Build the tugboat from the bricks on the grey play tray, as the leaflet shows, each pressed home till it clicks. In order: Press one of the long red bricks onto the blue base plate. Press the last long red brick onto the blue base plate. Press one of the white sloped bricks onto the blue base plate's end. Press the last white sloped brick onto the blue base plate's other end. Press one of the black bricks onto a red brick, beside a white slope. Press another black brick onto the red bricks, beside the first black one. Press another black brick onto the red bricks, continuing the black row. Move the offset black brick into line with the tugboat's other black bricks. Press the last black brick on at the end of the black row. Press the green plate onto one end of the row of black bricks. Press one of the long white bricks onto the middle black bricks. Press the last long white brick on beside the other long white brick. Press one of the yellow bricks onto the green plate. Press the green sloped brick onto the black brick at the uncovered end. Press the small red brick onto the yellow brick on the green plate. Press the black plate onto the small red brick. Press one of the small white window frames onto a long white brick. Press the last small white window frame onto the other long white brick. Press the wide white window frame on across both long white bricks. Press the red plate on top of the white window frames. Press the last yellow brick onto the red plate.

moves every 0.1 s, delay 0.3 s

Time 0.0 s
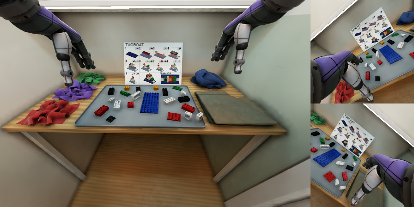C538 R554529328500600500495500600096t515488623i521606624m504606625r487607622e609519268 L450532317500600500505500400096t515512623i521394624m504394625r487393622e392516257 E497538

hold
B502502496
B506506485
B511512469
B517517454
B523522441
B526525433
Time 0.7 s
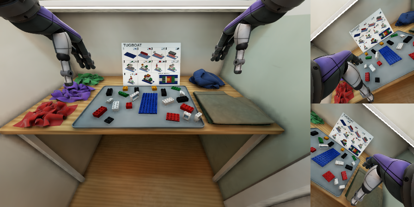C538 R554529328500600500495500600096t515488623i521606624m504606625r487607622e609519269 L450532317500600500505500400096t515512623i521394624m504394625r487393622e392516256 E497538

B528527428
B529527427
B528527427
B525524434
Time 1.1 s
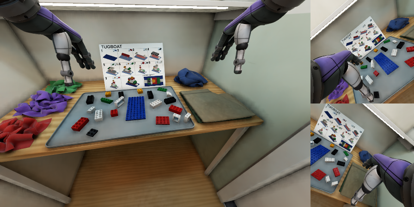C538 R554529328500600500495500600096t515488623i521606624m504606625r487607622e609519268 L450532317500600500505500400096t515512623i521394624m504394625r487393622e392516257 E497538

B522521442
B518517453
B512512468
B506507483
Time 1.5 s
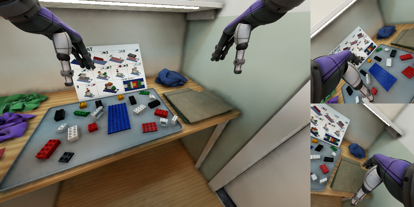C538 R554529328500600500495500600096t515488623i521606624m504606625r487607622e610519267 L450532317500600500505500400096t515512623i521394624m504394625r487393622e392516257 E497538

hold
hold
hold
hold
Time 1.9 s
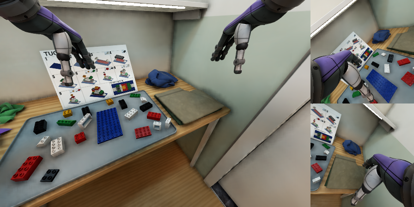C538 R554529328500600500495500600096t515488623i521606624m504606625r487607622e610519267 L450532317500600500505500400096t515512623i521394624m504394625r487393622e392516257 E497538

hold
hold
hold
E512501
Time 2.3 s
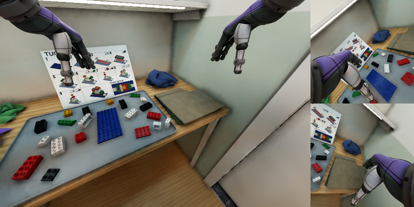C538 R554529328500600500495500600096t515488623i521606624m504606625r487607622e609519268 L450532317500600500505500400096t515512623i521394624m504394625r487393622e392516257 E497538

E538503
E568505
E586506
E581506
E555504
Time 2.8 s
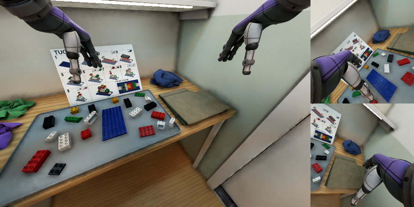C538 R562529324500600500502500600096t515488623i521606624m504606625r487607622e612519259 L457532321500600500498500400096t515512623i521394624m504394625r487393622e395516266 E502538

hold
hold
hold
hold
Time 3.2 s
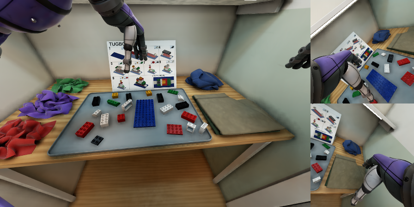C540 R589528301500600500533500595096t515488623i521606624m504606625r487607622e617519224 L488532330500600500467500406096t515512623i521394624m504394625r487393622e412516296 E519539

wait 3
Lr500502500
Li501500500m501500500r500520501
Li502500500r501551487
Li502500500m502500500r502562457
Lr502542447
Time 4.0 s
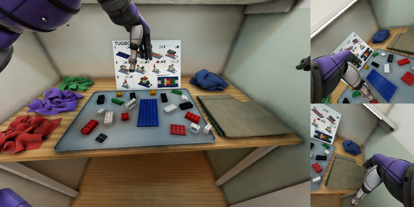C540 R590528299500600500535500594096t515488623i521606624m504606625r487607622e617519222 L490532330500600500465500406096t515512623i521394624m504394625r488395622e414516298 E521539

Lr502515463
Lr501501488
Lr500500495
R501501499 L499501500t500497501i501506501m500503500r500499496
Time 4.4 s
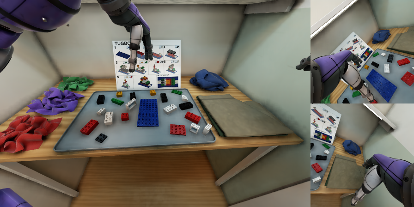C540 R590528299500600500535500594096t515488623i521606624m504606625r487607622e617519222 L490532330500600500465500406096t515512623i523394624m506394625r489460575e414516298 E521539

R506504497500501500500 L492504498t500492501i501511501m500508500
R513508494500502500500 L484508496t500488501i500514501m500512500
R522519489500504500500 L472518493500499500500t500488500i500505500m500512500
R530530485500505500500 L463528491500498500500t500496500i500504500m500505500
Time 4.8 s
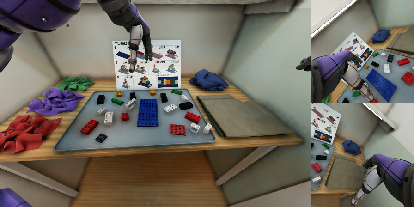C540 R591529299500600500535500594096t515488623i521606624m504606625r487607622e617519221 L490532330500600500465500406096t515511623i524399625m506396625r490460567e414516298 E521539

R534539482500506500500 L456536489t500499500i500499500
R534541483500506500500 L454539489500499500500t500493501i500504500m500503500r500500499
R530539485500505500500 L452542488499499500500t500497500i500502500m500502500r500501500
R523533488500504500500 L453543489499498500500t500495500m500503500r500500499
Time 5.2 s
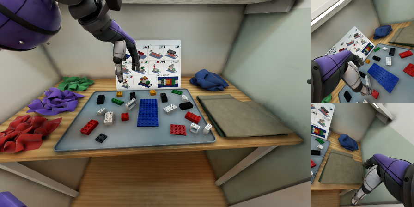C540 R601538294500600500540500592096t515488623i521606624m504606625r487607622e620524213 L478541327500600501467501406076t515499624i524408626m506407625r490460566e403522292 E521539

R515525492500503500500 L453543489t500488499i500506500m500506499r500500497
R509517495 L454543489500498500500t500501500i500499500m500501500r500499500
R505509498 L455543489i500498500m500499500r500500501e479513440
L458542489i500497500e486511443
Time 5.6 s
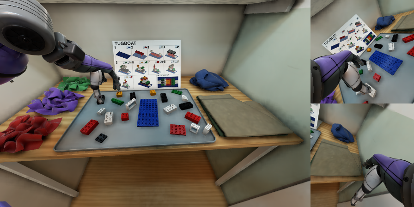C540 R612552289500600500546500589096t515488623i521606624m504606625r487607622e622531200 L460556323500600500468500405070t515495625i524410626m506409625r490460566e386532273 E521539

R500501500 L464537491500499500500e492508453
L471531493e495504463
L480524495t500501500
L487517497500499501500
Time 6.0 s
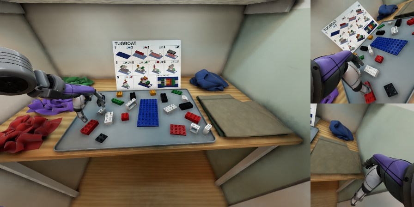C540 R614556287500600500547500588096t515488623i521606624m504606625r487607622e622533197 L440576318501600500470500405070t515495625i524410626m506410625r490460566e377538248 E521539

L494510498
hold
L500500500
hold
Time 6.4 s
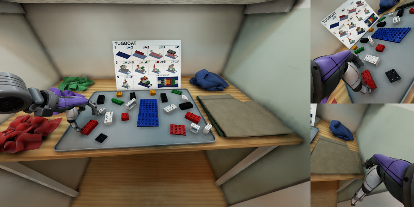C540 R614556287500600500547500588096t515488623i521606624m504606625r487607622e622533197 L432585316500600500471500404071t515496625i524410626m506410625r490460566e375539236 E521539

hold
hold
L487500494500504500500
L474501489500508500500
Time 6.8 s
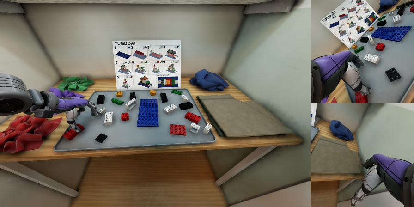C540 R614556287500600500547500588096t515488623i521606624m504606625r487607622e622533197 L432585316500600500471500404071t515497625i524410626m506410625r490460566e375539236 E521539

L469501486500510499500e502504463
L474502488500509499500
L481501492500506500500
L486502494500504500500
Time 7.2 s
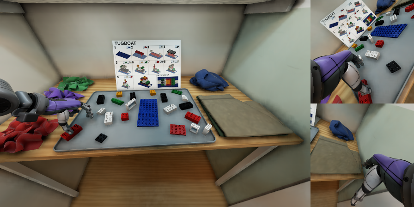C540 R614557287500600500547500588096t515488623i521606624m504606625r487607622e622533196 L427585314500600500466500406071t515497625i524410626m506410625r490460566e375538229 E521539

L493510496
L497517498499501500500
L499513500
hold
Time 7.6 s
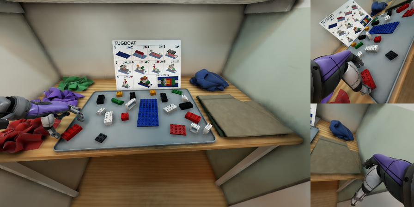C540 R614556287500600500547500588096t515488623i521606624m504606625r487607622e622533197 L418586309501600501457501410071t515497625i524410626m506410625r490460566e377539220 E521539

hold
hold
L500501499t500496500i500504500m500505500
L500502499
Li500504500m500505500
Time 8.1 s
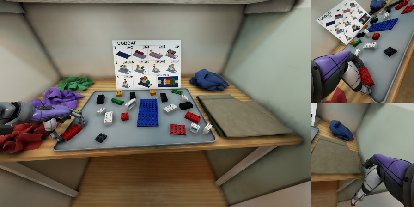C540 R614556287500600500547500588096t515488623i521606624m504606625r487607622e622533197 L418590309500600500456500410071t515497625i524410626m506410625r490460566e377539220 E521539

Lt500496500i500504500m500505500
Li500504500m500505500
L500498500t500501500i500504500m501500500
L503491502500499501500t500494500i500502500m500503500
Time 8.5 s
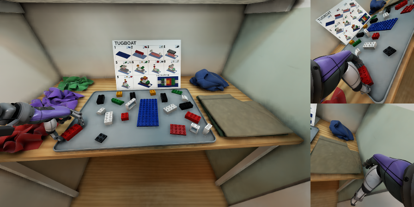C540 R614556287500600500547500588096t515488623i521606624m504606625r487607622e622533197 L418591309500600500456500410062t515493625i524415626m506416625r490460566e377539220 E521539

L509484505500498501500t501476497i499510499m500510498r500500498
L524481514500495500500t503460492i498517498m499518496r500500497e496500525
Re500497499 L540482522500492500500t503457489i498521497m499521494e496500546
L552486528500490500500t503456488i498524496m499524493r500500497e499497565
L559489529500489500500r500500497e505494576
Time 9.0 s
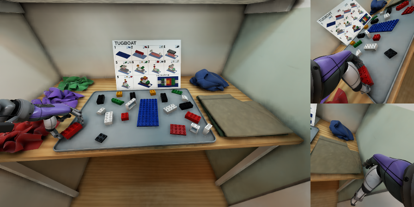C540 R614556287500600500547500588096t515488623i521606624m504606625r487607622e622533197 L419588310500600500458500409059t515492625i524417626m506417625r490460565e377538221 E521539

L563492527501488499500
L563494523501488499500r500500497
L563497520500488500500
L566499519500488500500
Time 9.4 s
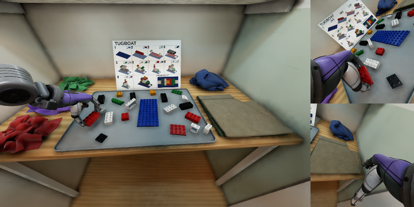C540 R614556287500600500547500588096t515488623i521606624m504606625r487607622e622532196 L439582320500600499470499405057t515490625i523417626m505418625r490460561e376538246 E521539

L567501516501489500500r500499498e555495573
L563504511501489499500e558495560
L556506508501490499500e554496547
L545510505500492500500r500499499e547502534
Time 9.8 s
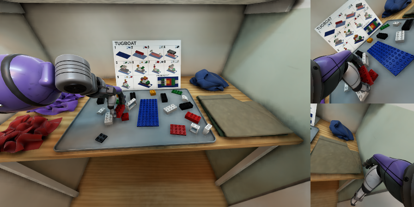C540 R614556287500600500547500588096t515488623i521606624m504606625r487607622e622532196 L465580330500600499487499401057t515490625i523417626m505418625r490460558e390536280 E521539

L530513503500495500500e533505521
L517513501
L506509500
hold
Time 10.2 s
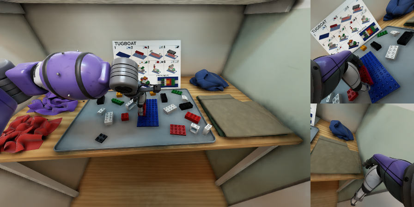C540 R614557287500600500547500588096t515488623i521606624m504606625r487607622e622532196 L488583334500600500501500400057t515490625i523417626m505418625r490458557e413535301 E521539

hold
L500500500
hold
L500503500500501501500
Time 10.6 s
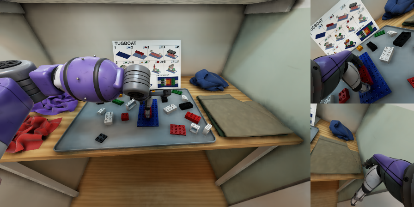C540 R614556287500600500547500588096t515488623i521606624m504606625r487607622e622532196 L493586334501600500503500400057t515490625i523417626m505418625r490458556e417536304 E521539

L500505500499502501500
L500506500499502501500
L500505500
L500504500t502457488m500523494r500499499
hold
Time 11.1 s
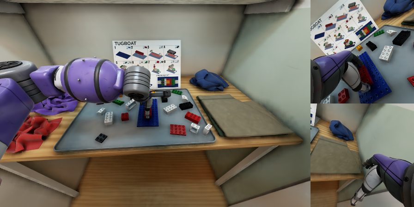C540 R614557287500600500547500588096t515488623i521606624m504606625r487607622e622532196 L493588334500600500501500400057t515490625i523417626m505418625r490458556e417537304 E521539

hold
L500506500
L500511500
L500517500
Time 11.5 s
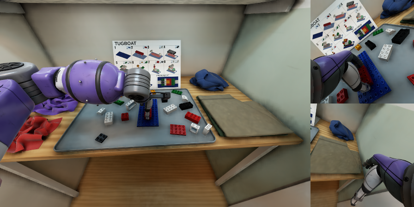C540 R614557287500600500547500588096t515488623i521606624m504606625r487607622e622532196 L493589334499600499500499400057t515490625i523417626m506418625r490457556e417537304 E521539

L500522499
L500519499t504455488i499522496
hold
hold
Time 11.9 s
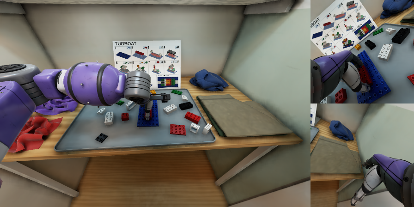C540 R614557287500600500547500588096t515488623i521606624m504606625r487607622e622532197 L493591335500600501501501400057t514491624i523419625m505419624r490457555e417539304 E521539

L499508498t502476497i500511499m500511498
L499500498t500499500i500500501m500501500
L500499499t500501500i500499500m500499500
L500498499t499502500i499499500m500499500
L500490499t500501500i500499500m500499500
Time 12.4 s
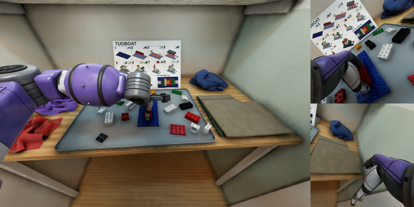C540 R614557287500600500547500588096t515488623i521606624m504606625r487607622e622532197 L493591335500600500501500400057t514491624i523419625m505419624r490457555e417539304 E521539

L504480499500501500500t500502500i500498500m500498500e501488501
L523477498500508500500t500507500i500492500m500492501r500502504e514485507
L544481496500516500500t501504500i500494500r500501505
L559486494500521500500t501501500i501496500m501496501r500501505
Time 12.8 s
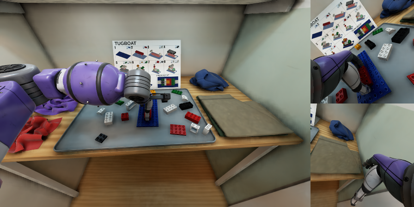C540 R614556287500600500547500588096t515488623i521606624m504606625r487607622e622532196 L493589334499600499500499400063t514495624i523417625m505417624r490457555e417538304 E521539

L565490494500524500500t501498500r500501506
L567494494500524499500t500498500r500501505e545495512
L565496494500523499500r500501504
L557498494501521499500t500499500
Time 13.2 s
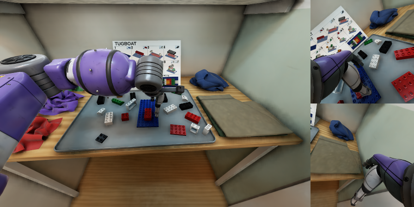C540 R614557287500600500547500588096t515488623i521606624m504606625r487607622e622532196 L508581333499600500482499402074t515499624i523410625m506410625r490458560e428534308 E521539

L547500495501517499500
L533504497500512499500r500500501
L522506498500508499500
L510505499500504499500
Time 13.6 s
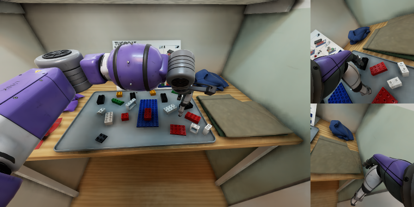C540 R614557287500600500547500588096t515488623i521606624m504606625r487607622e622532196 L534579330499600500451499413072t515497624i524410625m506410626r490460565e446533312 E521539

L503502500
hold
hold
L500501501t500494500i500505500m500506500
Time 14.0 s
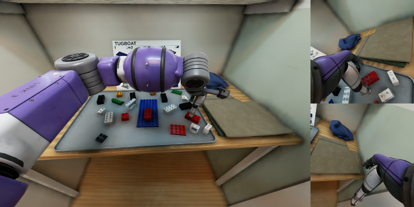C540 R614557287500600500547500588096t515488623i521606624m504606625r487607622e622532196 L544580329499600500440499420072t515497624i524410625m506410626r490460566e454535313 E521539

L500502501t500488500i500511500m500511500
L500503500t500488500i500512500m500512500
L500503500t500489500i500511500m500507500
L500502500t501491500i500504500m500505499r500500499
L500502501t500501500i500502500r499500500
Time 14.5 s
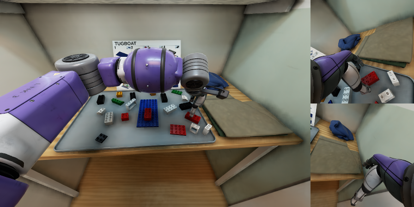C540 R614557287500600500547500588096t515488623i521606624m504606625r487607622e622532196 L545581329500600500440500420061t515492624i524415625m506416626r490460566e454535313 E521539

L500502500t500499500i500501500m500503500r499500500
L500502500t500488498i499508499m500506499r500500499
L500502500t500499500i500501500m500501500r501500500
Lt500501500
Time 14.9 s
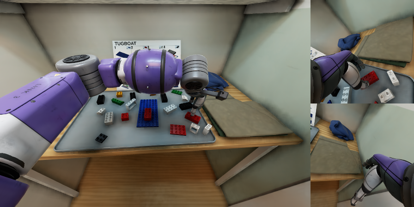C540 R614557287500600500547500588096t515488623i521606624m504606625r487607622e622532196 L545582329500600500440500420041t516481624i524424626m506425625r490460566e454536313 E521539

L500501500
L500502500i500499500e499498500
L500511500e499502500
L500519500e499508500
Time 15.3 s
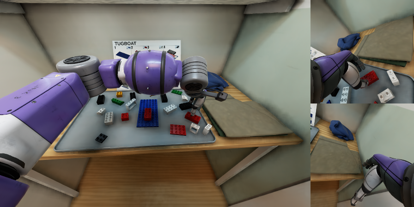C540 R614557287500600500547500588096t515488623i521606624m504606625r487607622e622532196 L545583329500600500440500420036t515478624i524427625m506427625r490460566e454536313 E521539

L500521500
L500514500
L500508500
hold
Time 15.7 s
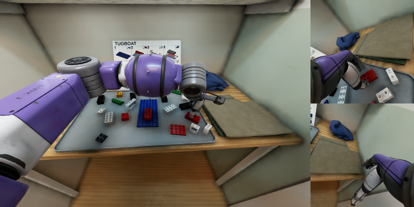C540 R614557287500600500547500588096t515488623i521606624m504606625r487607622e622532196 L545587329500600500440500420039t515480624i524426625m506426625r490460566e454537313 E521539

hold
hold
L500500500t500496500i500505500m500504500
L500501500
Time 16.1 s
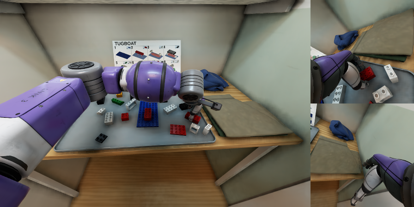C540 R614557287500600500547500588096t515488623i521606624m504606625r487607622e622532196 L545591329500600500440500420039t515480624i524426625m506426625r490460566e454540313 E521539

Lt500496500i500505500m500504500
Lt500496500i500505500m500504500
Li500505500m500504500
L500499500t500502500i500501500m500504500
L498492501500501499500t501486497i499507498m500506498r500500499
L494485502500503499500t503470490i498514495m499512495r500500497
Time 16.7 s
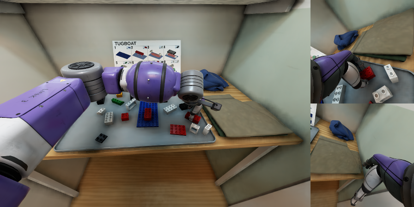C540 R614557287500600500547500588096t515488623i521606624m504606625r487607622e622532196 L545591329500600500440500420030t515476624i524432626m506431625r490460566e454540313 E521539

L481480508500509500500t505458482i497520493m499517492
L466481514500517501500r500500497
L454484519500522500500t504460482i498521492m499518492r500500497e445492492
L448488521500525500500i498522492
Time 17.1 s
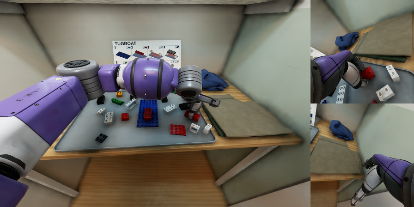C540 R614557287500600500547500588096t515488623i521606624m504606625r487607622e622532196 L543587330501600500437500422026t515475624i523434625m506434625r490460564e452539313 E521539

L444491523500527500500r500500497
L443495523499528500500
L446497522499526500500r500499497
L448499522500525500500
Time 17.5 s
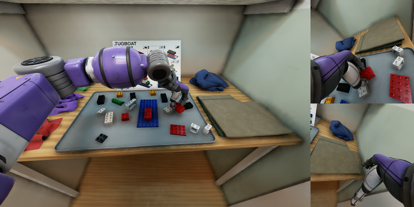C540 R614557287500600500547500588096t515488623i521606624m504606625r487607622e622532196 L524581338500600501416500446025t515474624i524434625m506433625r490460561e433536310 E521539

L456501518500522500500
L464504515500518500500r499499499
L476507510500513500500e496502498
L486508506500507501500
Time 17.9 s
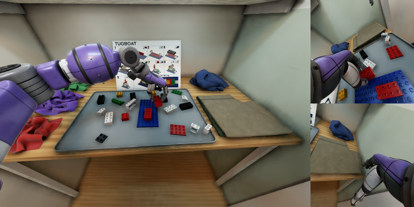C540 R614557287500600500547500588096t515488623i521606624m504606625r487607622e622532196 L502580347501600500402501480025t515474624i523433625m506433625r490459557e417539304 E521539

L493505503500503501500m500519492r500499499
hold
L500501500
hold
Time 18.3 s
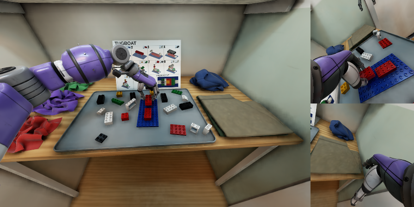C540 R614557287500600500547500588096t515488623i521606624m504606625r487607622e622532196 L492582350500600500400500496025t515474624i523433625m506433625r489458557e415540302 E521539

hold
hold
L500505498501499500500
L500510496
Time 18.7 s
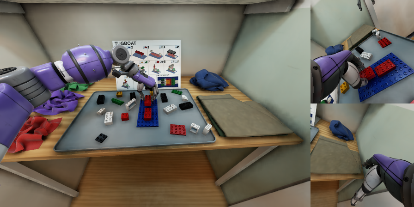C540 R614556287500600500547500588096t515488623i521606624m504606625r487607622e622532196 L492582350500600500400500496025t515474624i524434625m507433625r490457556e415540302 E521539

L500513496
L501512498
L500510499
L500506499
L500503500
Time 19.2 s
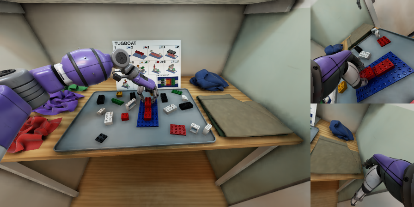C540 R614556287500600500547500588096t515488623i521606624m504606625r487607622e622532196 L492586349500600501400500495025t515474624i524434625m507433625r490457556e414541301 E521539

hold
hold
L500506500
L500511500
